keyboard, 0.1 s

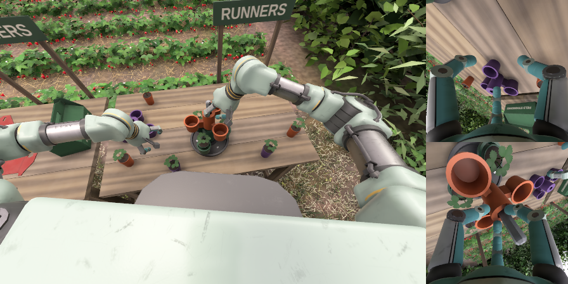R 2 485 411, -41 89 21, -79 -46 41, 31, tips 0 -23 147, 19 13 146, -20 13 146. L -277 584 356, 1 92 39, -1 39 -92, 81, tips 0 49 147, 42 -24 147, -42 -24 147. Base. Camera 714, 0 87 50, 100 0 0

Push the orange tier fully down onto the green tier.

R> f4 x2
